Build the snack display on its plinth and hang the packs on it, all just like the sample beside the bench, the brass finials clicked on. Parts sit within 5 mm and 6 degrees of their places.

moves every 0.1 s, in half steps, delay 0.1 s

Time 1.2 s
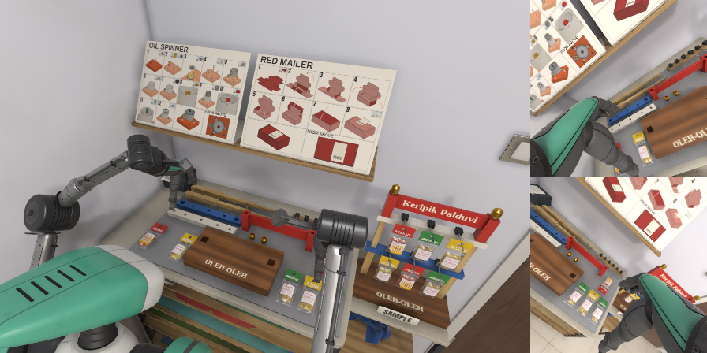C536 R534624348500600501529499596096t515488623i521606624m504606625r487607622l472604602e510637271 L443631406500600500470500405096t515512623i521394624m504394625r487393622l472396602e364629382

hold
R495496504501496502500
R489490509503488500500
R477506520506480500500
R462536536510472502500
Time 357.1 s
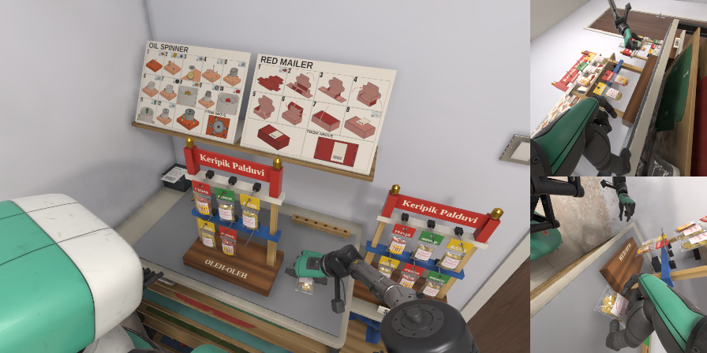C536 R537681372515592535405503531030t516516608i516578609m506544564r490542557l478542552e550588284 L414702382540554574425566492040t515491615i515416616m506457574r490460566l479461559e333662280

R546476492533502487500
R545478490532502485500t500506499r499501499
R542480490532502485500
R537482494532502485500
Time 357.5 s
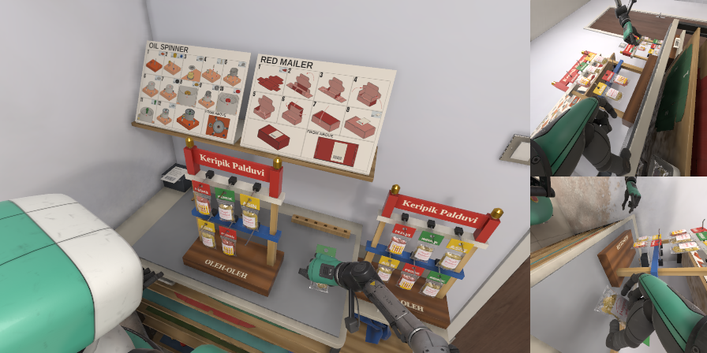C536 R547675370525579557406506533030t516516608i516578609m506545563r490543556l478542551e554593267 L414702382540554574425566492040t515491615i515416616m506457574r490460566l479461559e333662281

R527484495533502487500
R513486497533502487500
R490488501533502487500
R469490504533500487500
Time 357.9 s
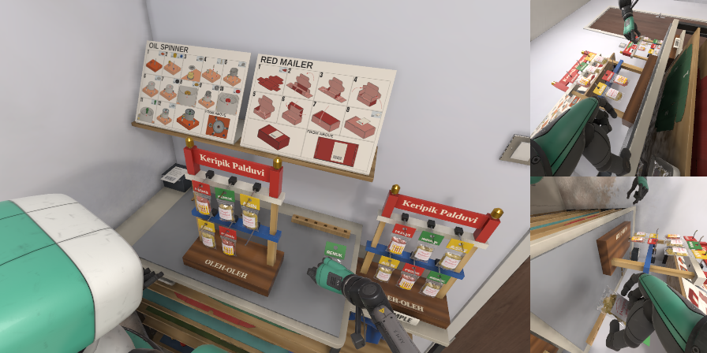C536 R552671370533559574407507536030t516516608i516578609m506544563r490543556l478542551e555605252 L414702382540554574425566492040t515491615i515416616m506457574r490460566l479461559e333662281

R454494505526500490500
R451500505516500494500
R451502505513500497500
R454500505513500497500
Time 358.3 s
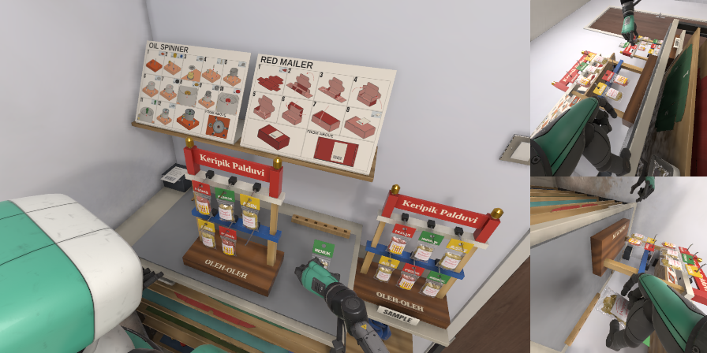C536 R543670371536543583407506537030t515516608i516578609m506545563r490543556l478542551e554613247 L414702382539554575425566492040t515491615i515416616m506457574r490460566l479461559e333662281

R459500504511500498500
R466502503507500499500
R479502503
R490502501503498500500
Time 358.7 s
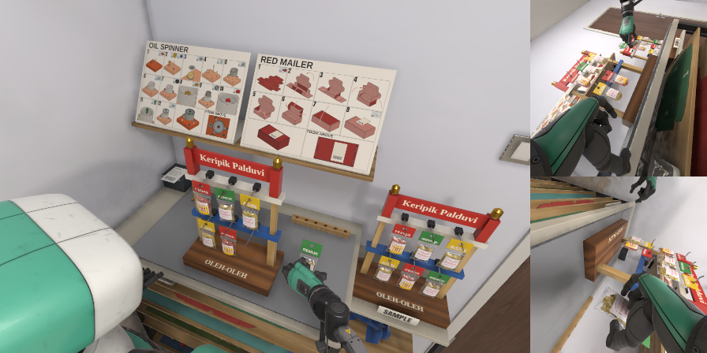C536 R534670373537537585408505538030t515516608i516578609m506545563r490543556l478542551e554618247 L414702382539554575425566492040t515491615i515416616m506457574r490460566l479461559e333662280

hold
hold
hold
hold
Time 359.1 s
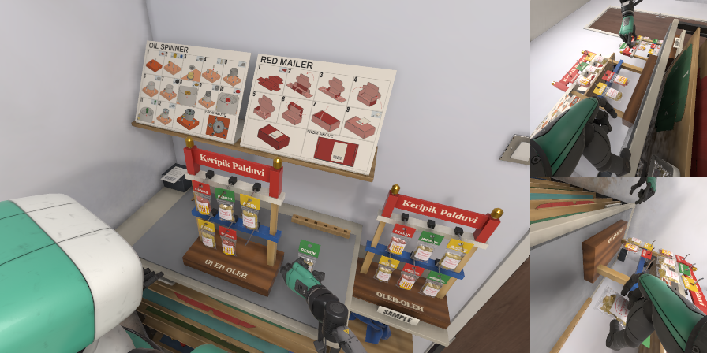C536 R534670373536537586407505537030t515516608i516578609m506545563r490543556l478542551e554619247 L414702382539554575425566492040t515491615i515416616m506457574r490460566l479461559e333662280

R493500498
R486500496e499508496 Le500498500
R482500495503502500500e496510495
R478498496504500499500e497508497
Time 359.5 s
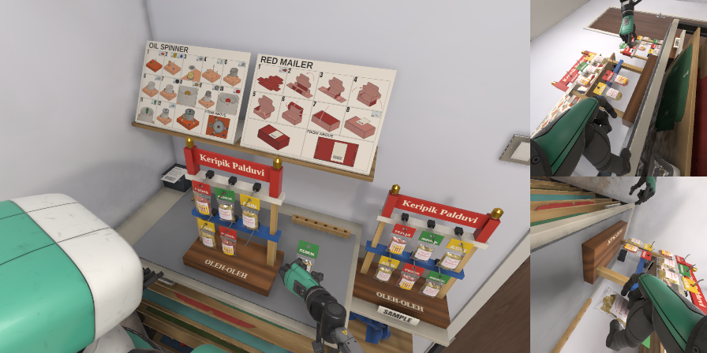C536 R532670373537536586407505537030t515516608i516578609m506545563r490543556l478542551e554619247 L414702382539554575425566492040t515491615i515416616m506457574r490460566l479461559e333662281

R479500494e497506497
R467500492503500500500e497504500
R443500489507500499500
R427498489510500499500
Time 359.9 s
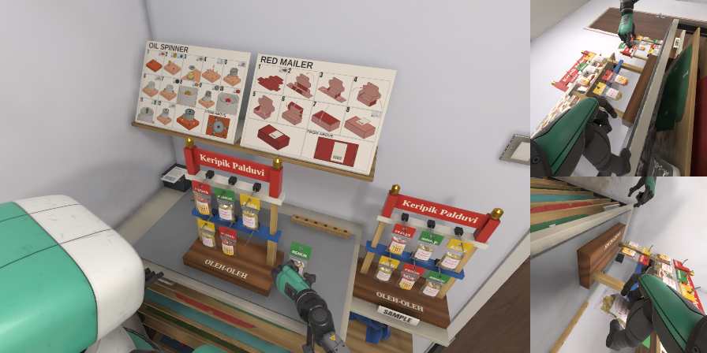C536 R525670371537534587407505538030t515516608i516578609m506545563r490543556l478542551e554621246 L414702382539554574425566492040t515491615i515416616m506457574r490460566l479461559e333663281

R424502489510500499500e508506525
R426506498511500498500e513510542
R427510508511500498500e515508566
R428518515511500498500
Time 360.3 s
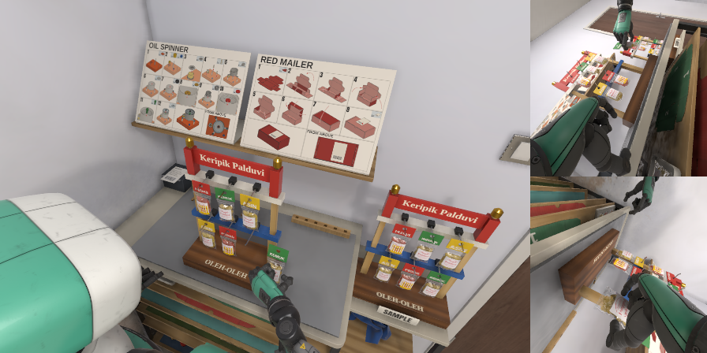C536 R509671370537526589408502538030t515516608i516578609m506545563r490543556l478542551e555622251 L414702381539554575425566492040t515491615i515416616m506457574r490460566l479461559e333662281

R429520519511500498500
R432520522510500499500
R437516526510500499500
R450510528
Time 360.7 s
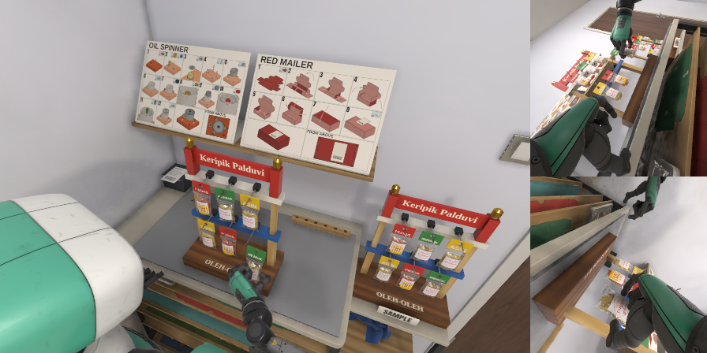C536 R494675375538518591408500538030t515516608i516578609m506545563r490543556l478542551e557627271 L414702382539554574425566492040t515491615i515416616m506457574r490460566l479461559e333662281

R467504526
R483500517e493500535
R494500508
hold
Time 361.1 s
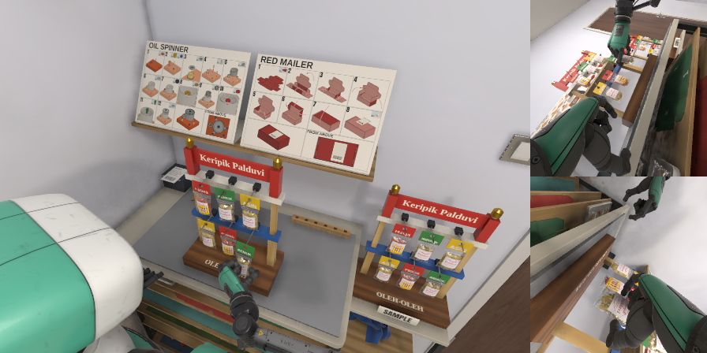C536 R488675380538516591408500538030t515516608i516578609m506545563r490543556l478542551e556630283 L414702382539554574425566492040t515491615i515416616m506457574r490460566l479461559e333662281

hold
R502498499499498496500
R502496499496498493500
R502496499496498493500
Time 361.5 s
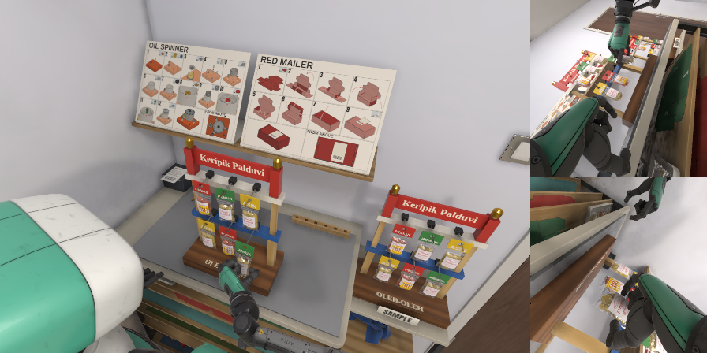C536 R488675380538516591407502538030t515516608i516578609m506545563r490543556l478542551e556629284 L414702382539554575425566492040t515491615i515416616m506457574r490460566l479461559e333662281

R502496499496498493500
R504498505
R505500512
R506502516
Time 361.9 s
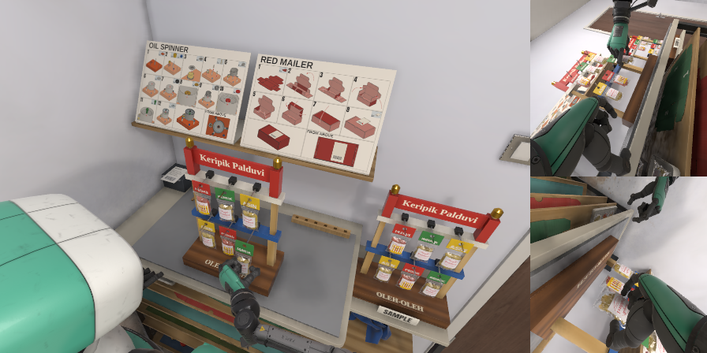C536 R489675380537517591407506537030t515516608i516578609m506545563r490543556l478542551e556628283 L414702382539554575425566492040t515491615i515416616m506457574r490460566l479461559e333662281

R507504517
R509504519
R510504521
R508502522
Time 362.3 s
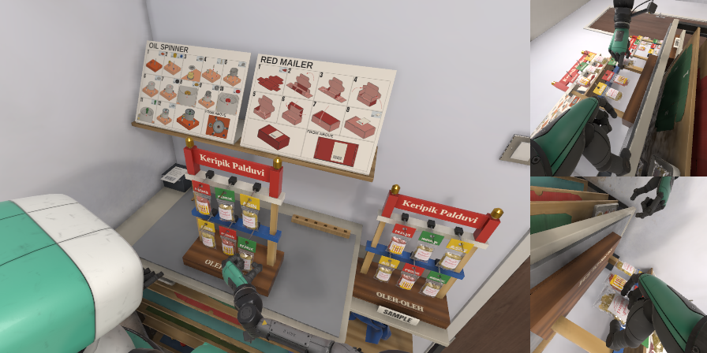C536 R490676384537517591407506537030t515516608i516578609m506545563r490543556l478542551e556628285 L414702382539554575425566492040t515491615i515416616m506457574r490460566l479461559e333662281

R507502520
R506500516
R505500512
R502500506
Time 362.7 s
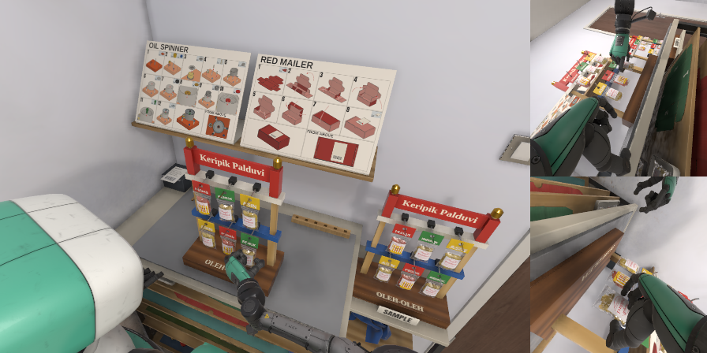C536 R492676388537517591407506537030t515516608i516578609m506545563r490543556l478542551e555628287 L414702382539554574425566492040t515491615i515416616m506457574r490460566l479461559e333662281

R501500502
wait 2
R500502500
R500504500497500500500
R500504500
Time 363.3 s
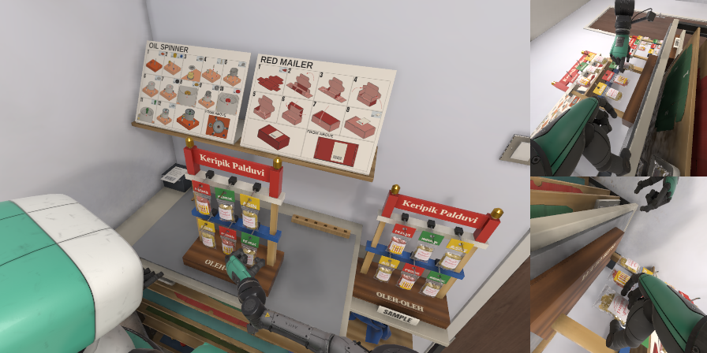C536 R492676389537517591407506537030t515516608i516578609m506545563r490543556l478542551e555628287 L414702382539554575425566492040t515491615i515416616m506457574r490460566l479461559e333662281

R500504500500500500500t500504499i500495498
Rt500501500i500498500
Rt500499501i500500501
Rt500499502i500502503
